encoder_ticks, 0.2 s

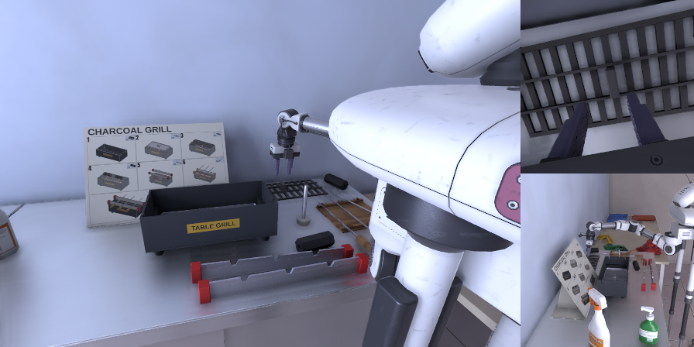R joints 42 108 -92 69 -76 88 31, 881 -70 96, 13 0 -99, -7 -100 0, 44. Torso joints 672. Base. Camera -27 388 479, 87 -34 -36, -36 -93 1
2525,3279,998,2829,1186,3050,2399,44,672,0,0,2048

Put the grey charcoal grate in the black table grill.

2532,3257,980,2844,1165,3017,2418,44,672,0,0,2048
